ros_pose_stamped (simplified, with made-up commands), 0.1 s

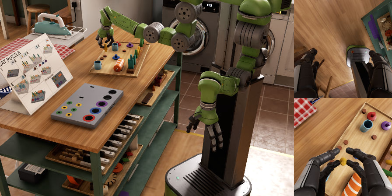R 268 -750 126, -11 -42 -90, -98 19 4, 14, tips 18 -15 146, 18 15 147, -18 16 147, -18 -16 147. L 424 309 127, 0 0 -100, 0 -100 0, 126, tips 18 74 147, 18 -74 147, -18 -74 147, -18 74 147. Base. Camera 1283 1083 1016, -50 -68 -53, -81 59 1
right_pose: {position: {x: 0.2675, y: -0.7504, z: 0.1265}, orientation: {x: 0.624, y: -0.750, z: 0.127, w: 0.181}}
right_gripper: {position: 0.0142}
right_thumb: {thumb_x: 0.0184, thumb_y: -0.0150, thumb_z: 0.1461}
right_index: {index_x: 0.0184, index_y: 0.0151, index_z: 0.1469}
right_middle: {middle_x: -0.0184, middle_y: 0.0156, middle_z: 0.1470}
right_ring: {ring_x: -0.0184, ring_y: -0.0157, ring_z: 0.1472}
left_pose: {position: {x: 0.4241, y: 0.3085, z: 0.1271}, orientation: {x: -1.000, y: 0.000, z: 0.001, w: 0.001}}
left_gripper: {position: 0.1261}
left_thumb: {thumb_x: 0.0184, thumb_y: 0.0740, thumb_z: 0.1466}
left_index: {index_x: 0.0184, index_y: -0.0741, index_z: 0.1465}
left_middle: {middle_x: -0.0184, middle_y: -0.0741, middle_z: 0.1465}
left_ring: {ring_x: -0.0184, ring_y: 0.0741, ring_z: 0.1465}
base: {forward: 0.0000, left: 0.0000, turn_left: 0.000}

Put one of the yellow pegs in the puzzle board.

right_pose: {position: {x: 0.3233, y: -0.7352, z: 0.1282}, orientation: {x: 0.671, y: -0.708, z: 0.139, w: 0.169}}
right_gripper: {position: 0.0126}
right_thumb: {thumb_x: 0.0184, thumb_y: -0.0145, thumb_z: 0.1466}
right_middle: {middle_x: -0.0184, middle_y: 0.0097, middle_z: 0.1450}
right_ring: {ring_x: -0.0184, ring_y: -0.0102, ring_z: 0.1454}
left_pose: {position: {x: 0.4240, y: 0.3087, z: 0.1272}, orientation: {x: -1.000, y: 0.000, z: 0.000, w: 0.001}}
base: {forward: 0.0000, left: 0.0001, turn_left: 0.000}
